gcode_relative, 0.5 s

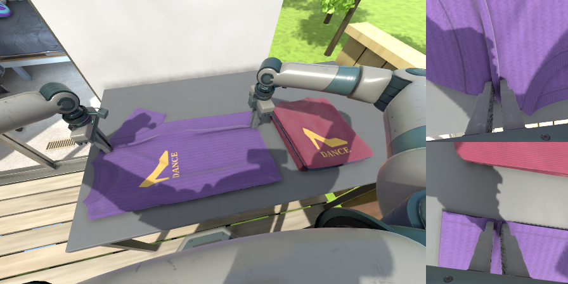R 571 -297 815, 1 0 -100, -100 1 -1, 13. L 578 324 814, 1 -1 -100, -100 1 -1, 12. Base. Head -12 55. Camera 122 -15 1393, 56 -12 -82, -21 -98 0

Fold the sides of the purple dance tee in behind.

T1 G91 G1 X-4.7 Y0.2 Z0.0 A0.1 B0.3 C0.0 S5.0
T2 G91 G1 X-4.2 Y0.4 Z0.9 A-0.1 B-0.2 C0.0 S5.8
